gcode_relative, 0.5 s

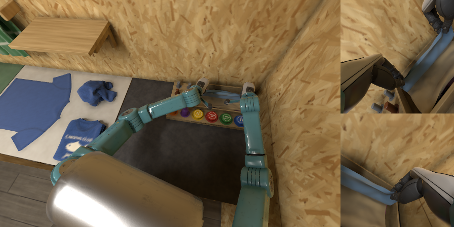R 776 -144 89, 35 1 -94, 94 4 35, 0, tips 14 37 125, 21 49 125, 4 47 125. L 717 53 87, 35 1 -94, -94 -4 -35, 0, tips 16 -36 125, 21 -50 126, 5 -48 126. Base. Camera 195 -59 781, 40 27 -88, 46 -89 -6

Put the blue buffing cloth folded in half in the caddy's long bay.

T1 G91 G1 X-18.7 Y-4.8 Z-20.7 A-0.5 B3.1 C-1.7 S0.0
T2 G91 G1 X-17.7 Y-4.8 Z-20.8 A0.0 B3.2 C-0.9 S0.0
